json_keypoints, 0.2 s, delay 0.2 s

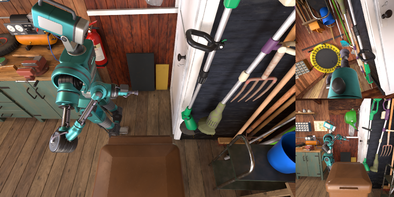R 356 -254 1195, 92 17 -34, -14 98 13, 40. Camera 452 -742 1811, -6 59 -80, 100 3 -5
{"arm": {"points": [244.9, -274.4, 1236.2, 359.9, -283.0, 1191.4, 351.7, -224.1, 1199.3]}}

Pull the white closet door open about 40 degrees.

{"arm": {"points": [289.7, -225.5, 1214.5, 407.5, -234.6, 1178.0, 398.8, -175.6, 1184.5]}}
